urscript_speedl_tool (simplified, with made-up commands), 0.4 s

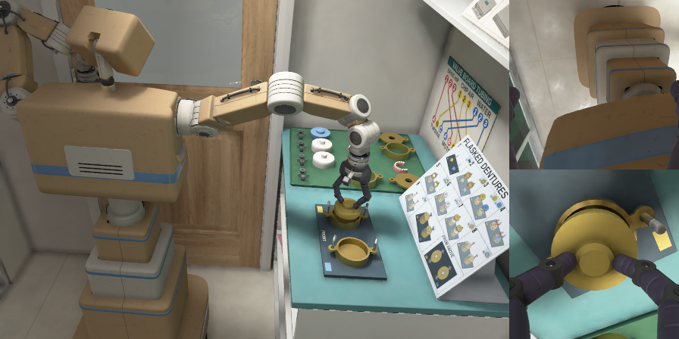R 318 807 1004, 0 100 0, -83 0 56, 29, tips 0 -23 146, 0 23 146. L -520 724 1315, 0 100 0, 100 0 -7, 126, tips 0 75 146, 0 -74 147. Base. Camera 895, 2 57 82, 100 -4 0

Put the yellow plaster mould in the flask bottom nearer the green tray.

right: speedl(in_tool([0.002, 0.002, 0.037, 0.00, 0.00, 0.00]), a=5)
right: rq_move(226)
right: set_thumb([0.000, 0.000, 0.000])
right: set_index([0.000, 0.000, 0.000])
left: speedl(in_tool([0.000, -0.001, 0.000, 0.00, 0.00, 0.00]), a=5)
left: rq_move(0)
left: set_thumb([0.000, 0.000, 0.000])
left: set_index([0.000, 0.000, 0.000])
set_base([0.000, 0.000, 0.000])
